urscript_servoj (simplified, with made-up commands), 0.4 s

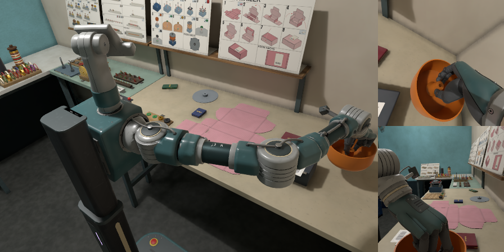R joints 96 76 -99 60 93 -50 -1, 569 -621 133, 1 0 -100, 96 -28 1, 19, tips 15 29 124, 24 62 125, 6 64 125, -10 41 57, -22 41 52. Torso joints 656. Base. Camera -326 -654 834, 60 53 -60, 61 -79 -9
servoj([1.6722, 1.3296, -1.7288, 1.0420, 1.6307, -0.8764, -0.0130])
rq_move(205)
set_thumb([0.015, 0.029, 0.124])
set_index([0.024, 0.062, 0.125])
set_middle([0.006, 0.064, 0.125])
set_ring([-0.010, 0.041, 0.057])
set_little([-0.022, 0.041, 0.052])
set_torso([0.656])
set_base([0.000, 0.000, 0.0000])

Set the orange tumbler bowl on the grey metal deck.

servoj([1.7711, 1.3779, -1.6732, 1.3389, 1.4398, -1.0311, 0.2439])
rq_move(244)
set_thumb([0.016, 0.047, 0.118])
set_index([0.022, 0.053, 0.122])
set_middle([0.006, 0.053, 0.121])
set_ring([-0.010, 0.042, 0.056])
set_little([-0.021, 0.041, 0.051])
set_base([0.000, 0.000, 0.0002])
